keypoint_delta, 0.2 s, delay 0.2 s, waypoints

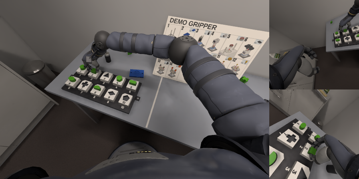R -232 456 432, 0 100 0, -95 0 32, 21, tips 15 30 124, 24 65 125, 7 65 125, -10 42 56, -22 41 51. L -499 195 145, 0 100 0, 15 0 -99, 37, tips 15 -21 124, 24 -73 126, 6 -73 126, -10 -41 66, -21 -39 60. Base. Camera 503, 0 84 55, 100 0 0

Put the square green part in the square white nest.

R500500500486500504514500495t501515496i499492498m499492498r500500500l501498501 L500500500501500495499500504t500501500r500500500l500500500 B500500500
